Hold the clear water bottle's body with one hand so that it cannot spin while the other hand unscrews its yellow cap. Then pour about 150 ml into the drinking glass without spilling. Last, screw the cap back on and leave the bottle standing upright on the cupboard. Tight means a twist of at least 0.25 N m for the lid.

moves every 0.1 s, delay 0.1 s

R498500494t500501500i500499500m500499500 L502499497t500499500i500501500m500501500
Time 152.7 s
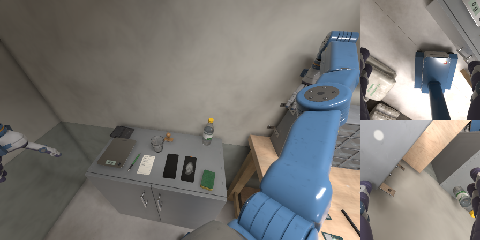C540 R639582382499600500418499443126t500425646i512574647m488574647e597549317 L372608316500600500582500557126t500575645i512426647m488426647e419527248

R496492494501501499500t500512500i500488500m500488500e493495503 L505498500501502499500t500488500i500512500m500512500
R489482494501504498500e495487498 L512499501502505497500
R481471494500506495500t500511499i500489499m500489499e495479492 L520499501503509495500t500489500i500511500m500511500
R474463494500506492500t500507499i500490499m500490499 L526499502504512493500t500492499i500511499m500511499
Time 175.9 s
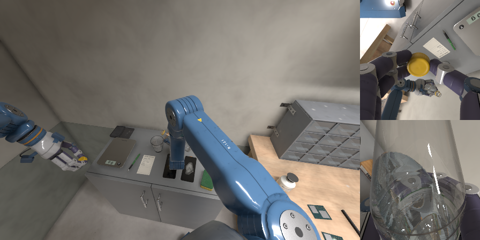C540 R497658398497524597558422521000t500497639i512504642m488504642e509562329 L410611323538592510452511587021t500519645i512481646m488481646e430523250

R503499502502501499500
R501498498
hold
hold
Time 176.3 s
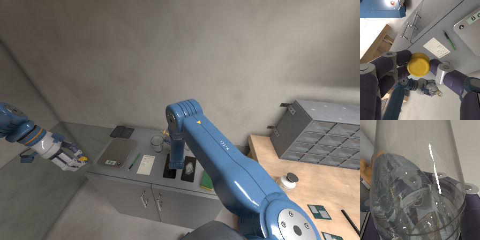C540 R498659400499521598558420518000t500497639i512504642m488504642e508566329 L410611323538592510452511587021t500519645i512481646m488481646e430523250

R501498499499500500500
R502500499498500497500
R502502499497500494500
R502505498497500490500
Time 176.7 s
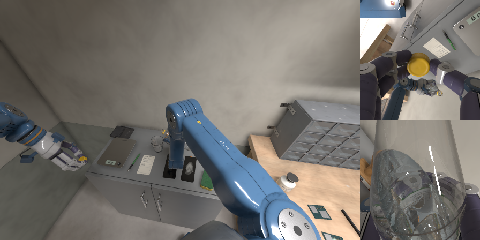C540 R498659401500522597556419519000t500497639i512504642m488504642e509565329 L410611323538592509452511587021t500519645i512481646m488481646e430523250

R502508498497500486500
R503510497497501483500
R503509498497500482500
R504505497498500483500
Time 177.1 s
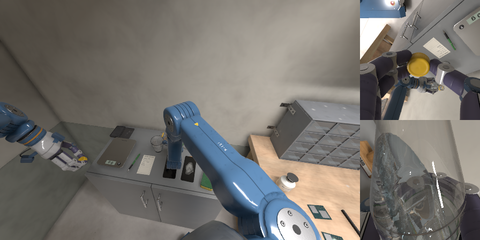C540 R498663400505525597539411522000t500497639i512504642m488504642e507567329 L410611323538592509452511587021t500519645i512481646m488481646e430523250

R504499497498500485500t500519489i500486493m500486493
R504495498498500488500
R503493498498500491500
R503493498499501493500
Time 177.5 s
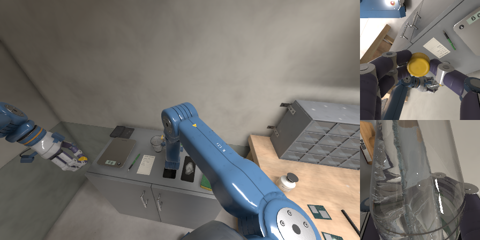C540 R499664400509527596521405524000t500497640i512503642m488503642e505568328 L410611323538592509452511587021t500519645i512481646m488481646e430523250

R503493498499500495500
R503495498499500496500
R502495498499500497500
R502496498499501497500
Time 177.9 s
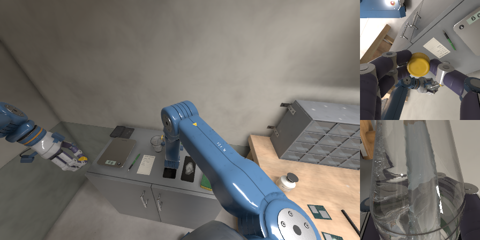C540 R500662400511527596515404525000t500497640i512503642m488503642e505566327 L410611323538592509452511587021t500519645i512481646m488481646e430523250

R502496498499500497500
R501496498499500497500
R502495498500500497500
R502495498500500497500
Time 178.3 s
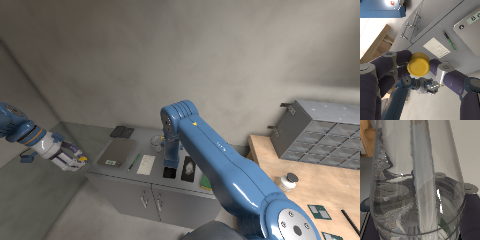C540 R500661400512527596511404526000t500497640i512503642m488503642e505565327 L410611323538592509452511587021t500519645i512481646m488481646e430523250

R502496498499500497500
R501496498499500497500
R501496498499500497500
R502496498
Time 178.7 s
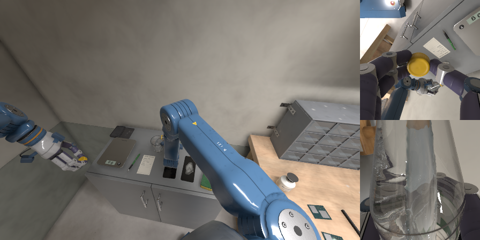C540 R500660400513527596507404526000t500497640i512503642m488503642e505565327 L410611323538592509452511587021t500519645i512481646m488481646e430523250

R502496498499501498500
hold
R501497498500500498500
hold
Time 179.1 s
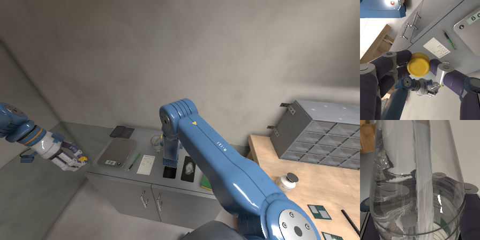C540 R500660400514527595505404526000t500497640i512503642m488503642e504564326 L410611323538592509452511587021t500519645i512481646m488481646e430523250

R502497498
R502497498499500499500
R502497498499500498500
R501497498
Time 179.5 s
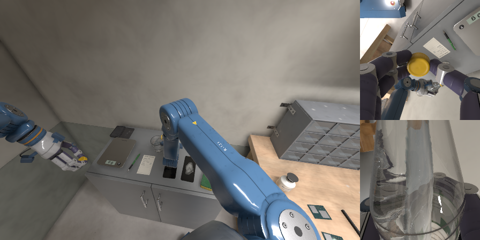C540 R500659400514527595504404527000t500497640i512503642m488503642e504564326 L410611323538592509452511587021t500519645i512481646m488481646e430523250

R501497498500500499500
R501497498500500499500
R502497498500500498500
hold
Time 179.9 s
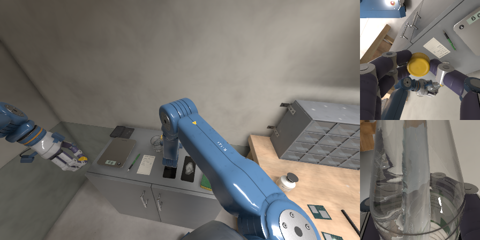C540 R500659400514526595502404526000t500497640i512503642m488503642e504563326 L410611323538592509452511587021t500519645i512481646m488481646e430523250

R502497499499501499500
R501497499499501499500
R501496498500500498500
R501499498500500500500
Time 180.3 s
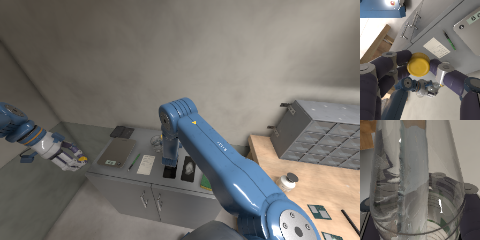C540 R500658400515527595500404527000t500497640i512503642m488503642e504563326 L410611323538592509452511587021t500519645i512481646m488481646e430523250

R502503498500500504500
R502507498501500510500
R502510498501500514500
R500512498502500516500
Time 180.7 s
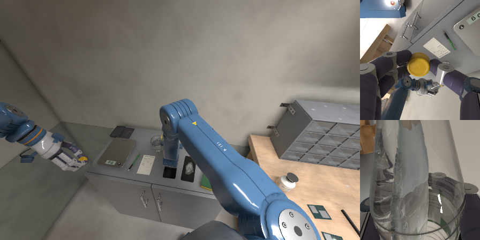C540 R500660400513526596509404525000t500497640i512503642m488503642e504564327 L410611323538592510452511587021t500519645i512481646m488481646e430523250

R499511498502500518500
R499505499502500519500
R498496499502500520500
R499488498502500520500
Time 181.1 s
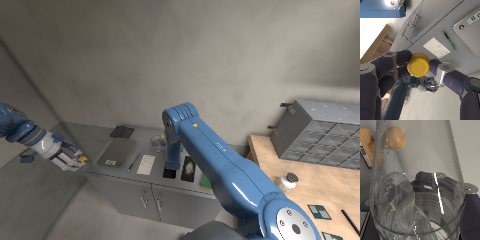C540 R499664401506526596534409522000t500497640i512503642m488503642e506569328 L410611323538592509452511587021t500519645i512481646m488481646e430523250

R500485498502500520500
R501487498501501515500
R501493499501501507500
R501497499
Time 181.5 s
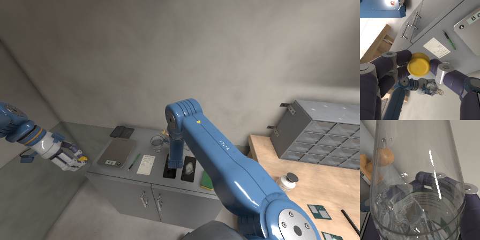C540 R498660401501524597555419520000t500497640i512503642m488503642e508565329 L410611323538592510452511587021t500519645i512481646m488481646e430523250

hold
hold
R499495489497497501500
R496492480494495503500
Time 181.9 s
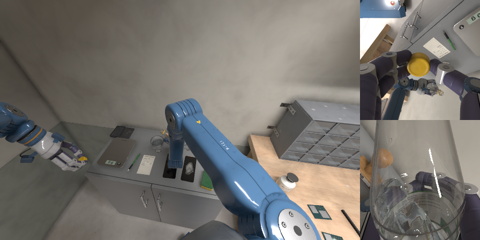C540 R498660400500524597555419520000t500497640i512503642m488503642e508565329 L410611323538592509452511587021t500519645i512481646m488481646e430523250

R492488472491493505500
R487487467489491506500
R483487464488489506500
R479489464487488507500
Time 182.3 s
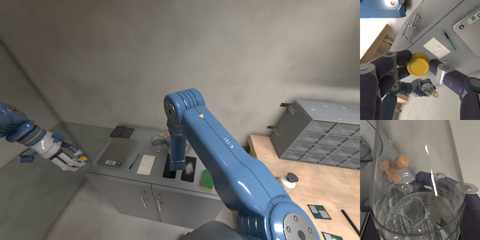C540 R493656389487535593559427536000t500497640i512503642m488503642e508555327 L410611323538592509452511587021t500519645i512481646m488481646e430523250

R475491465486487508500
R474493468487486507500
R472494470488486507500
R470495471488486507500
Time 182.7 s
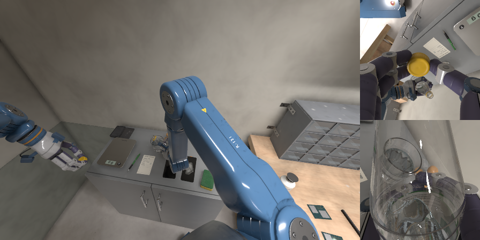C540 R481653375467549581557442558000t500497640i512503642m488503642e507544321 L410611323538592509452511587021t500519645i512481646m488481646e430523250

R470497473488486507500
R469497474488485507500
R469497474488484508500
R469497474489484507500 L502499498
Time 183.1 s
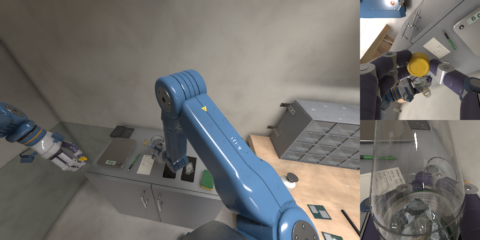C540 R468652365447556564549459577000t500497640i512503642m488503642e506539317 L410611323538592509452511587021t500519645i512481646m488481646e430523250

R469497474489484507500
R469496473490483507500
R469496474490483507500
R469497474490483507500
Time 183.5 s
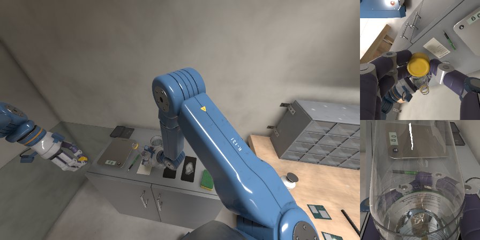C540 R455651354429557542534475591000t500497640i512503642m488503642e504537315 L410611323538592510452511587021t500519645i512481646m488481646e430523250

R470497475490482506500
R469496474491482506500
R470496475492482506500
R468496474492482506500
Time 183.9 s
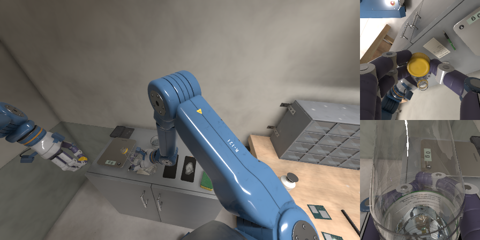C540 R442650344418554517513489598000t500497640i512503642m488503642e502539314 L410611323538592509452511587021t500519645i512481646m488481646e430523250

R468496474492482506500
R468496473492482506500
R467496472493482505500
R467496472493482505500
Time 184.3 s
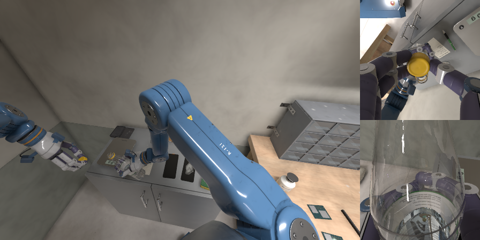C540 R428649334412547491489500599000t500497640i512503642m488503642e497543312 L410611323538592510452511587021t500519645i512481646m488481646e430523250

R468495473494483505500
R473495476495486504500 Lt500470485m500527487
R479495480497489503500
R486496484498492502500
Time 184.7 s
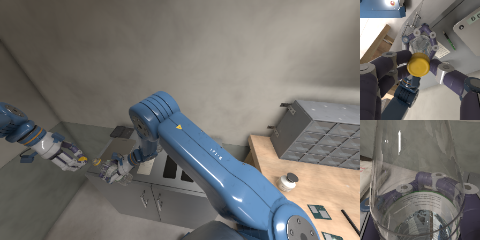C540 R416648324414540469468506595000t500497640i512503642m488503642e491550310 L410611323538592510452511587021t500519645i512482646m488481646e430523250

R493497490
R498497495499498500500
hold
hold
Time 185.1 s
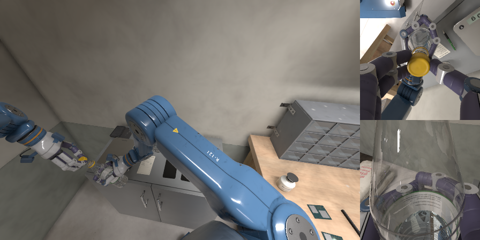C540 R412647322416539463463507592000t500497640i512503642m488503642e488552308 L410611323538592510452511587021t500519645i512482646m488481646e430523250

hold
hold
hold
hold
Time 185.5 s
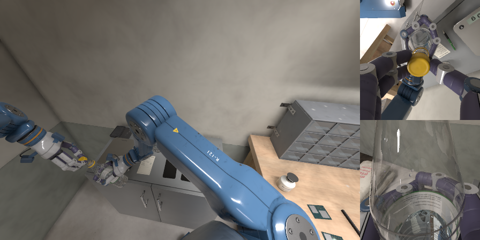C540 R412647322416539463463507592000t500497640i512503642m488503642e488552309 L410611323538592510452511587021t500519645i512482646m488481646e430523250

hold
hold
hold
hold
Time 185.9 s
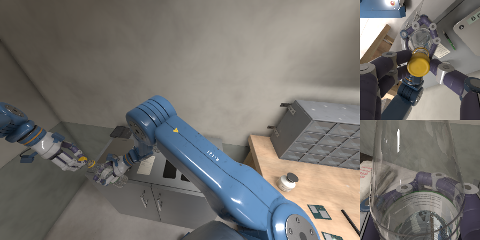C540 R412647322416539463463507592000t500497640i512503642m488503642e488552309 L410611323538592510452511587021t500519645i512482646m488481646e430523250

hold
hold
hold
L502498498508517502500
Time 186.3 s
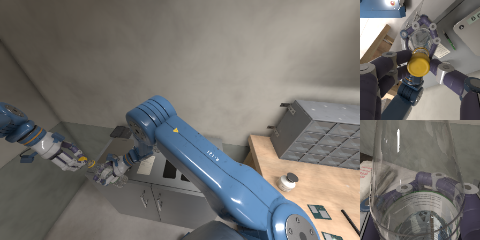C540 R412647322416539463463507592000t500497640i512503642m488503642e488552309 L410611323538592510452511587021t500519645i512482646m488481646e430523250

L502498498514532504500
L502499498511527503500
hold
hold
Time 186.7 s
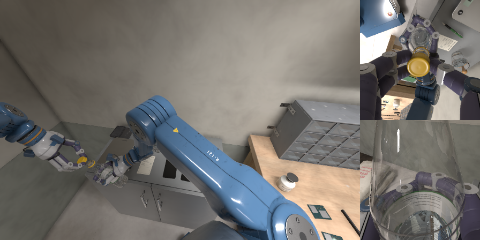C540 R412647322416539463463507592000t500497640i512503642m488503642e488552309 L410611323538592510481498598021t500519645i512482646m488481646e430523250

hold
hold
hold
hold
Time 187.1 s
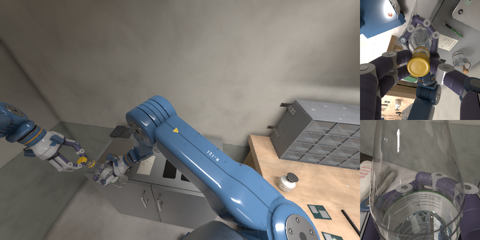C540 R412647322416539463463507592000t500497640i512503642m488503642e488552309 L410611323538592509481498598021t500519645i512482646m488481646e430523250

hold
hold
hold
hold
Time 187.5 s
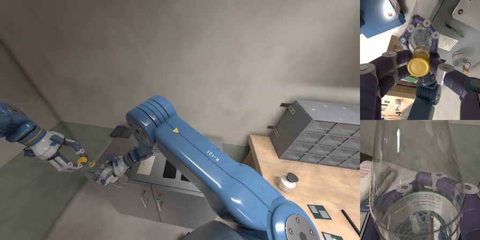C540 R412647322416539463463507592000t500497640i512503642m488503642e488552309 L410611323538592509481498598021t500519645i512482646m488481646e430523250

hold
hold
hold
hold
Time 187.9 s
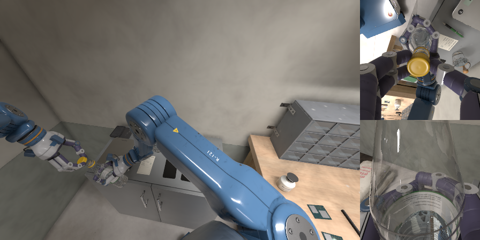C540 R412647322416539463463507592000t500497640i512503642m488503642e488552309 L410611323538592509481498598021t500519645i512482646m488481646e430523250

L504500499498495500500
L505502500496490500500
L506504500494486499500
L506505500494486499500
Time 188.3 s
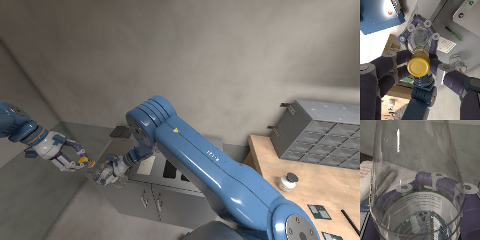C540 R412647322416539463463507592000t500497640i512503642m488503642e488552309 L410612324537592509472501596021t500519645i512482646m488481646e431524251

L505504500494487499500
L505504500495489499500
L505504499497491500500
L505504499498494500500
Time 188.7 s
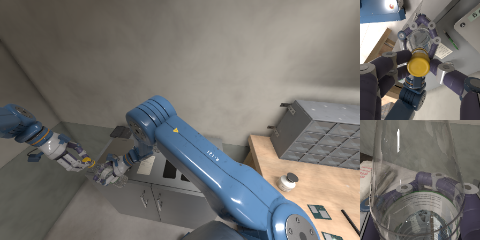C540 R412647322416539463463507592000t500497640i512503642m488503642e488552309 L412615324537593508456510589021t500519645i512482646m488481646e431525252

L505504499499497500500
L505505499500501500500
L504504498505512501500
L503501498510525502500
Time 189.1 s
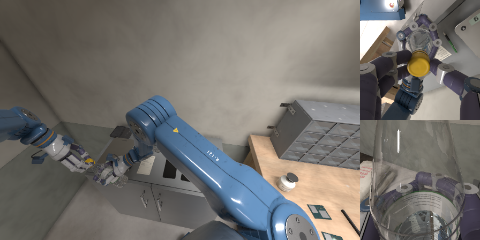C540 R412647322416539463463507592000t500497640i512503642m488503642e488552309 L413617325536593508454510588021t500519645i512482646m488481646e432525253

L503499499516538504500
L503499499519547505500
L503499498521552505500
L503500498521552505500
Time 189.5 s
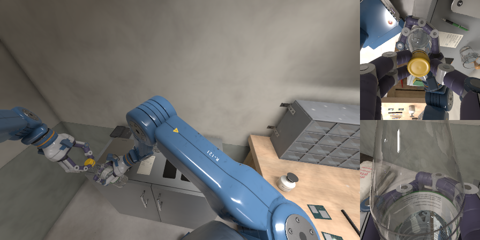C540 R412647322415538463463507592000t500497640i512503642m488503642e488553309 L413617325536593508507488599021t500519645i512482646m488482646e432526253

L503500498521553505500
L503499498521552505500
L504499498521553505500
L504499498521552505500
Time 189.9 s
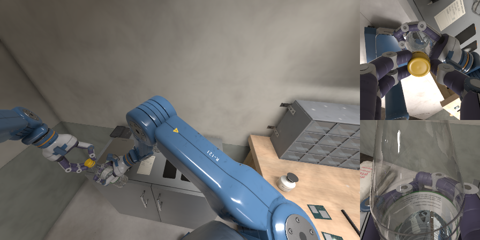C540 R412647322415538463463507592000t500497640i512503642m488503642e489553309 L413617325536593508571467562021t500520645i512482646m488482646e433525253

L504499498521553505500
L503499498521553504500
L503500498521553504500
L503500498521552504500
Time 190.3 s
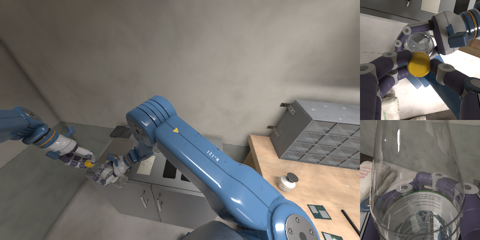C540 R412647322415538463463507592000t500497640i512503642m488503642e488553309 L413617325536593508593465488021t500520645i512482646m488482646e433525253

L503499497521553505500
L503499497521552505500
L503500497520551505500
L503500497520552504500
